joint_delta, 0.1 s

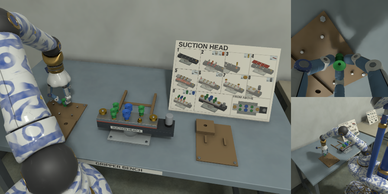R joints -38 43 -31 91 25 54 73, 550 146 889, 0 -1 -100, 26 -97 1, 19, tips 0 -18 147, 16 9 147, -14 8 147. Torso joints 519. Base. Camera -243 -196 1494, 81 -1 -59, 0 -100 1

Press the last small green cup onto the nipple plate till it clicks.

R497491496498495511504484t500511495i486492493m512493493
